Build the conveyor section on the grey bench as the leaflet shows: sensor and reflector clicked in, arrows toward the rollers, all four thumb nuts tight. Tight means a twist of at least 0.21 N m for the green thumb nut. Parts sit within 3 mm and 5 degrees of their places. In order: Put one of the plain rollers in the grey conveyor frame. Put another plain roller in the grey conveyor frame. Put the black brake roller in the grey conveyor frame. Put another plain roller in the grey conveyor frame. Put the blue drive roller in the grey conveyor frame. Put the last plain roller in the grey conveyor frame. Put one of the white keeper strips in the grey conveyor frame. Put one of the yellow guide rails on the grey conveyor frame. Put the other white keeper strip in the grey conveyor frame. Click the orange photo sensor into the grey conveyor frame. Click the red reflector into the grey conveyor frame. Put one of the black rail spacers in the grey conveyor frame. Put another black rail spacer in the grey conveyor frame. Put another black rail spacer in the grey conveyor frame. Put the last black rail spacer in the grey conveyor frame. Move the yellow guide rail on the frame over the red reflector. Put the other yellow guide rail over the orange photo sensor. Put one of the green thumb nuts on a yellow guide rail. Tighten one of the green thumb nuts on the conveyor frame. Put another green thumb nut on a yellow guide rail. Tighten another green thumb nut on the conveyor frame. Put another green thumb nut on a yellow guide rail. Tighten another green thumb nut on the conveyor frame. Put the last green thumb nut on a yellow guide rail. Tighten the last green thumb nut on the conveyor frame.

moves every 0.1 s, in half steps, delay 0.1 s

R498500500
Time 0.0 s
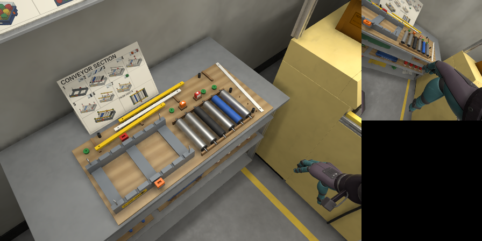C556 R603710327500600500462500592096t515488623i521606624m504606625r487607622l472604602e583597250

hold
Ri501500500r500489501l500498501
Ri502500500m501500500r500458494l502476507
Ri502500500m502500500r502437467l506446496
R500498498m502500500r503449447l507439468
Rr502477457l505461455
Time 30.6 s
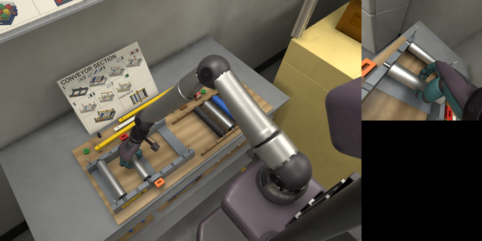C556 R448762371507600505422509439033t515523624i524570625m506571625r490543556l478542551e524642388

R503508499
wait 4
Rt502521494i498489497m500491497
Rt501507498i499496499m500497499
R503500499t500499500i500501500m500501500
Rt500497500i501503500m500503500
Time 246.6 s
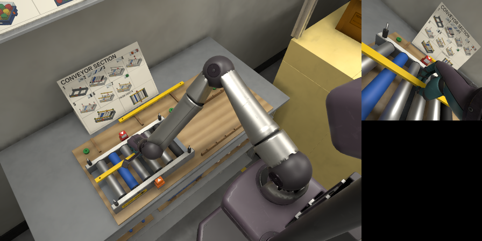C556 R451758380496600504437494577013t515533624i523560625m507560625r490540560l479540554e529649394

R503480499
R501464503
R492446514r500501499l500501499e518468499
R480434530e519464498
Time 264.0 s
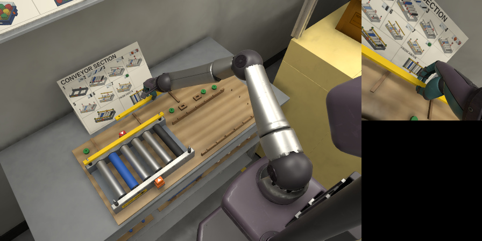C556 R462752453495600505438494578013t515533624i523561625m507561625r490542556l478542551e553655407

R516444364
R516454360e512436479
R517462358e509448480
R516468355e502456481
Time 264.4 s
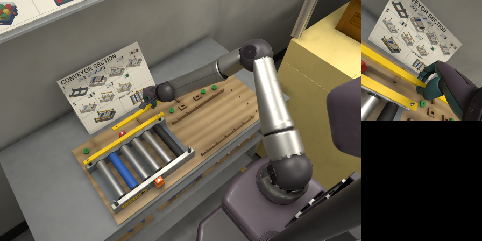C556 R464743432496600505438494578013t515533624i523561625m507561625r490542556l478542551e557642404

R516472355e494462480
R514476355e485468480
R516480355e479472479
R516482354e471476478
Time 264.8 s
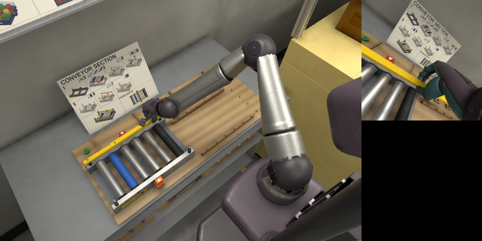C556 R466739409496600505438494578013t515533624i523561625m507561625r490542556l478542551e557635401

R516482354e462480476
R516486354e454482475
R516488355e445490475
R516492355e436498473
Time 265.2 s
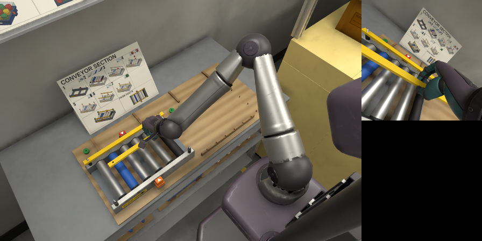C556 R468736386496600505438494578013t515533624i523561625m507561625r490542556l478542551e551631397

R517498356e427506471
R516508364e421516470
R515518381e419524470
R510528415e431532477
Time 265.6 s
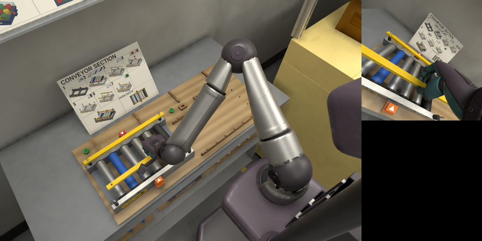C556 R470737364496600504438494578013t515533624i523561625m507561625r490542556l478542551e541631393

R508532449e449532486
R506526477e470526493
Re487514499
hold
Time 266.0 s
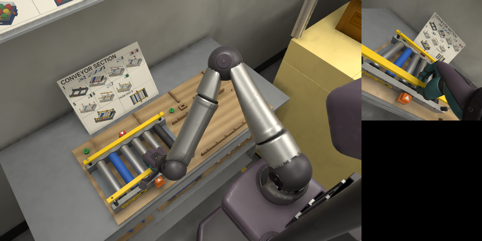C556 R471741355496600504438494578013t515533624i523561625m507561625r490542556l478542551e532636390

hold
hold
R503498499
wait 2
R504498500
Rt503520493m499489495r500501499
R504498502502500501500
hold
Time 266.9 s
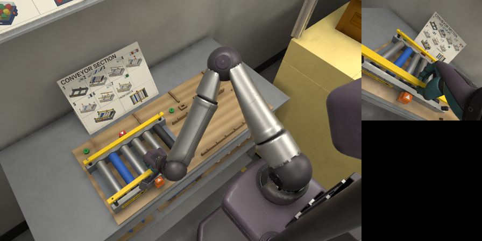C556 R471742355496600504438494578013t515533624i523561625m507561625r490542556l478542551e531637390

hold
R503498499
hold
hold
hold
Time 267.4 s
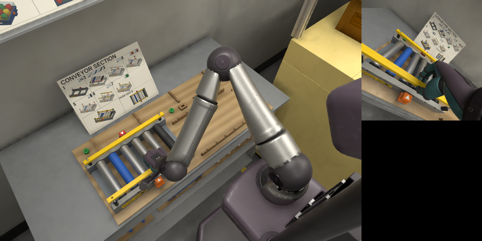C556 R471742355496600505438493578013t515533624i523560625m506560625r490543556l478542551e531637390

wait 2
R505506498499498497500
R507514494
R507518494500498496500
R503518497
R502512501
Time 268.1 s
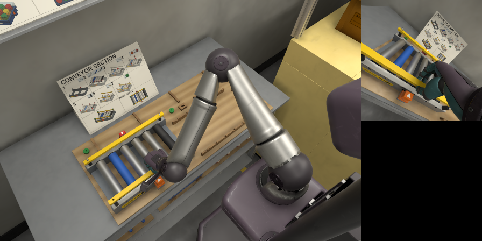C556 R471744354498600505437495577013t515533624i523560625m506560625r490543556l478542551e530638390

R498510504
R498506505
R497504507
R500502504
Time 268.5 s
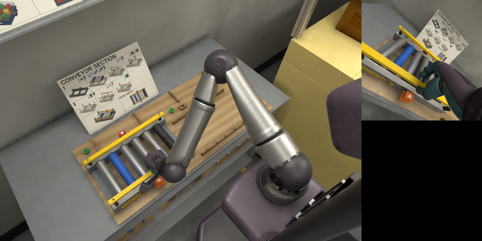C556 R471746355498600505437495577013t515533624i523560625m506561625r490543556l478542551e529639390

R502504501497500501500
R505504498t502521492i499489496m499491496
R506506496497500503500
R506504496
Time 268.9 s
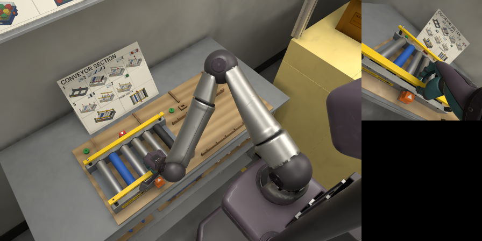C556 R471747355498600504437496577013t515533624i524560625m506561625r490543556l478542551e529640390

R506504496498500504500
R504502500
hold
hold
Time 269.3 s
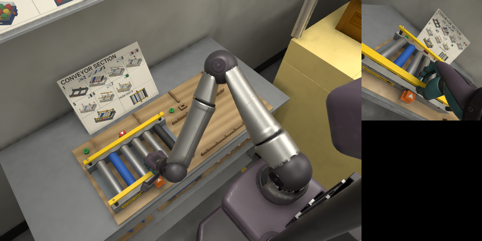C556 R471748355496600503437495577013t515533624i524560625m505561625r490543556l478542551e529641391

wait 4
R502506501
R502514501
R500522500
R501526498e489528506
